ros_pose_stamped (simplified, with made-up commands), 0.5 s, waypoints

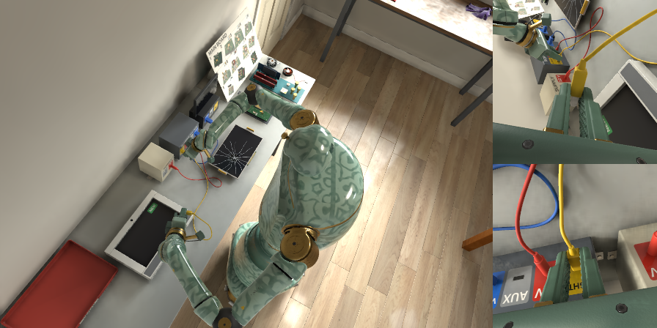R 508 -252 57, 41 -15 -90, 35 94 0, 14. L 452 97 198, 0 -87 -50, -1 50 -87, 12. Base. Camera 350 618 1525, -7 -51 -86, -98 -12 15
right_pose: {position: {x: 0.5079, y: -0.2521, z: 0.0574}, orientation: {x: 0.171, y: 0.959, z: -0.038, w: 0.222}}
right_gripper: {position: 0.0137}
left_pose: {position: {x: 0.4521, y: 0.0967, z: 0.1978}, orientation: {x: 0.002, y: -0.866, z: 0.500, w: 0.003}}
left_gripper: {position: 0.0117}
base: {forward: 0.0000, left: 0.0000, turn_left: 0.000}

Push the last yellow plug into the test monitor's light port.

right_pose: {position: {x: 0.5082, y: -0.2541, z: 0.0574}, orientation: {x: 0.171, y: 0.960, z: -0.039, w: 0.219}}
right_gripper: {position: 0.0287}
left_pose: {position: {x: 0.4847, y: 0.0282, z: 0.1918}, orientation: {x: -0.001, y: -0.868, z: 0.496, w: 0.002}}
left_gripper: {position: 0.0000}
base: {forward: -0.0006, left: 0.0001, turn_left: -0.001}
